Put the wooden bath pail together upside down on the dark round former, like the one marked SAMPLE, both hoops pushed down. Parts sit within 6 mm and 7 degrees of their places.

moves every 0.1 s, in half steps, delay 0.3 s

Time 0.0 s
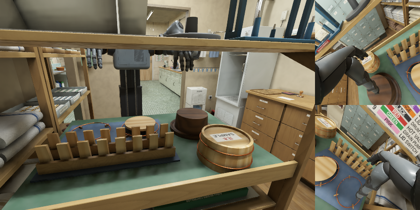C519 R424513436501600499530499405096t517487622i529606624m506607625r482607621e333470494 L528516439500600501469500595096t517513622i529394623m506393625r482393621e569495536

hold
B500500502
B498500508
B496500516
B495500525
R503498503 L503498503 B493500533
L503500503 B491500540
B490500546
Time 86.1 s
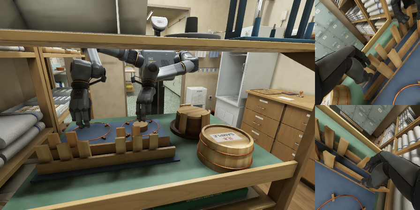C519 R422568382495598519517520404029t517524624i526569625m506569624r487540567e401484479 L482568395500600497507503600028t516475623i526431625m506431625r487460567e554513484

R486522494501498502500 L491514498498484501500e453502511
R498506499 Le487502504
hold
hold
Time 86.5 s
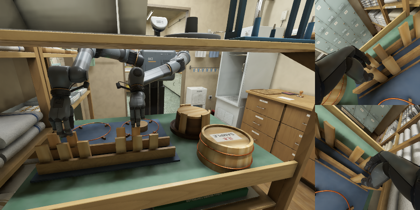C519 R410574376494597523520523405029t517524624i526569625m506569624r487540567e406491473 L475574394501600497480503598028t516475623i526431625m506431625r487460567e532514487

hold
hold
hold
R500498500 L502500499
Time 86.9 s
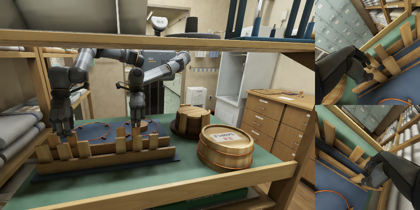C519 R410574376493597522521523405029t517524624i526569625m506569624r487540567e406492473 L475573394501600497479503598028t516475623i526431625m506431625r487460567e531514488

hold
hold
R500500500
hold
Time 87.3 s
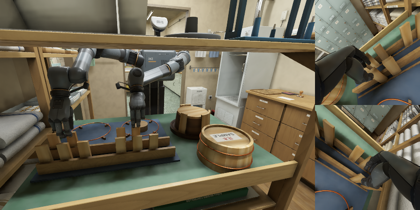C519 R410574376493597522521523405029t517524624i526569625m506569624r487540567e406492473 L475573394501600497479504598028t516475623i526431625m506431625r487460567e531515488

Rt498486500i500497500m500497501
Ri499494499m500494498
Rt498487500i499494499m500493498
Ri499494499m500493498
Ri499494499m500494498
Ri499494499m500494498
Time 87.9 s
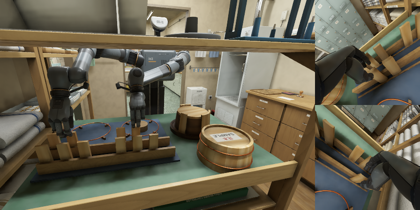C519 R410574376493597522521523405036t515513624i525565624m506565624r487540567e406492473 L475574394501600497479503598028t516475623i526431625m506431625r487460567e531515488

Ri499494498m500494498
Ri499494498m500495498
Ri500494498m500495498
Ri500495499m500495498
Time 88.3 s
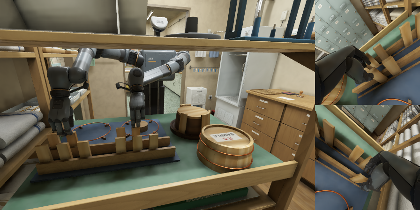C519 R410574376493597522521523405032t515509624i525558623m506557621r487540567e406492473 L475574394501600497479503598028t516475623i526431625m506431625r487460567e531515488

Ri500495499m500495499
Ri500495498m500495498
Rt500499500i500496498
hold
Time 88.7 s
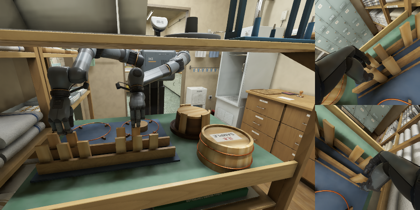C519 R410574376493597522521523405025t515509624i524551621m506551619r487540567e406492473 L475574394501600497479503598028t516475623i526431625m506431625r487460567e531515488

hold
Ri500499500
R502500501t500499500
hold
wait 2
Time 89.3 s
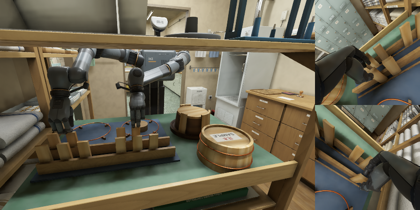C519 R410574376493597522521523405022t514508624i524547619m506547617r487540567e406492473 L475574394501600497479503598028t516475623i526431625m506431625r487460567e531515488

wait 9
R499508496502500499500 L500508500t501495500i499506500m500505500
R500518494 L500518500e492500502
R500524494 L500522500499498498500i499507500m500505500e489500505
R501522498 L502518499t500497500i499507499m500505500e491502507
R499512504 L501512502500500500500t500497500i499506499m500505500
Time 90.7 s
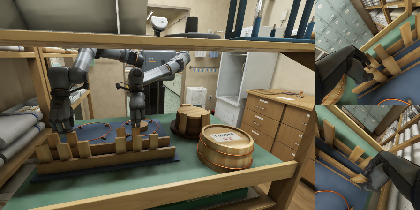C519 R410575376494597523521524405022t514508624i524546619m506547617r487540567e407493472 L475574394501600497479504598027t516475623i525432625m506431625r487460567e530515488

R498502507 Lt500497500i499506500m500505500
R498500509 Lt500496500i500504500m500505500
Lt500496500i500505500m500505500
Lt500501500m500505500
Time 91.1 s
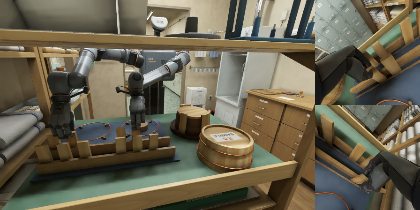C519 R410579375494597523521524405022t514508624i524546619m506547617r487540567e408496471 L475578394502600496478504598015t517470623i525440625m506437625r487460567e529515489

R501500502 Lt500497499i500502499m500501499
Lt501490497i500504498m500503498r500500498
Lt502483495i500506498m500504497r500500497
L500500500t502483495i499507497m500506497
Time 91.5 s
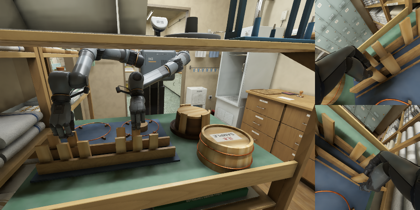C519 R409579377494597523521524405022t514508624i524546619m506547617r487540567e407495472 L475578394501600496478504598008t517468624i524444625m506443625r487460567e529515489

Li499509497m500507497r500500497
Lt501485495r500500497
hold
Rt502513500 Lr500500497
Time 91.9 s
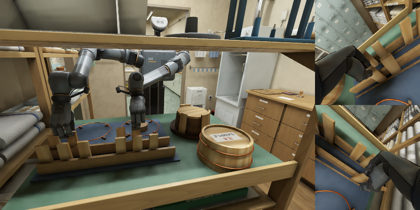C519 R410579377494597523521524405022t514508624i524546619m506547617r487540567e407495472 L475578394501600496478504598006t517466623i524444625m506443624r487460564e528515489

Rt501507501
Rt501507501
Rt501505501 Lr500499497
Rt501507501
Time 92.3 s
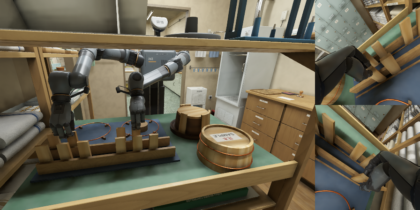C519 R409579377494597523521524405020t515510624i524546619m506547617r487540567e407495472 L475578394501600496478504598006t517466623i524445625m506443624r487460561e528515489

Rt501508500
Rt501509500
Rt501510500 Lr500499499
Rt501509499
